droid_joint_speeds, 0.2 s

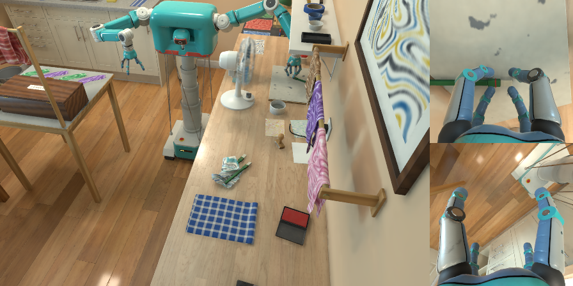R joints 57 63 -45 124 87 -102 -20, 373 -256 1012, 0 0 -100, 1 100 0, 126, tips 0 -73 123, 72 0 123, 0 72 123, -72 0 123. L joints 42 120 -90 81 -49 55 -113, 179 755 970, 1 1 -100, 33 -94 0, 36, tips 0 25 123, 25 0 123, 0 -25 123, -25 0 123. Torso joints 485. Base. Camera 1992 628 2011, -71 -15 -69, -20 98 -1

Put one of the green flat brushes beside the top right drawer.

[0.01, -0.01, -0.01, -0.01, 0.00, -0.01, 0.01, 0.00, 0.000, 0.000, 0.000, 0.000, 0.000, 0.000, 0.000, 0.000, 0.000, 0.000, 0.000, 0.000, -0.01, -0.39, -0.11, -0.86, 0.31, 0.25, -0.50, 0.71, 0.000, 0.000, 0.000, 0.000, 0.000, 0.000, 0.000, 0.000, 0.000, 0.000, 0.000, 0.000, 0.000, 0.000, 0.000, 0.00]
